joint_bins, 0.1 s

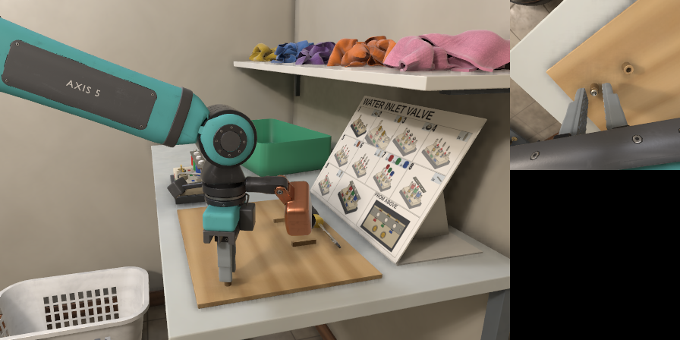R joints 18 0 113 0 67 23, 607 -175 38, 0 0 -100, 66 75 0, 20. Camera 323 -680 376, 54 80 -28, 83 -56 -1

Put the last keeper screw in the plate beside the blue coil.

128 128 128 128 128 128 1
